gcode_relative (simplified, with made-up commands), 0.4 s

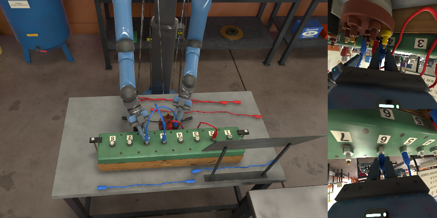R 719 55 993, 50 47 -73, -64 76 6, 18. L 574 190 956, 84 -14 -53, 17 99 0, 17. Base. Camera 1343 201 2038, -61 -7 -79, -17 98 5

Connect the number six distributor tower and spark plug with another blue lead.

T1 G91 G1 X0.0 Y-0.2 Z-15.6 A0.0 B0.0 C0.0 S0.0
T2 G91 G1 X-1.1 Y0.9 Z-14.4 A0.0 B0.0 C0.0 S0.4
